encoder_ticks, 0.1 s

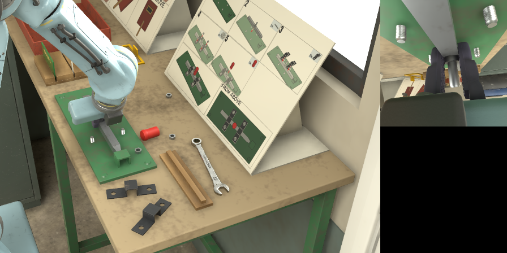R joints -21 13 0 132 39 41 58, 386 215 949, 1 47 -88, -100 0 -2, 16. Torso joints 459. Camera 111 -741 1667, 36 72 -60, 90 -43 2
1806,2190,2042,3546,2497,2511,2711,16,459

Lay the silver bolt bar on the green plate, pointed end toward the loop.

1807,2195,2044,3548,2506,2507,2704,0,460
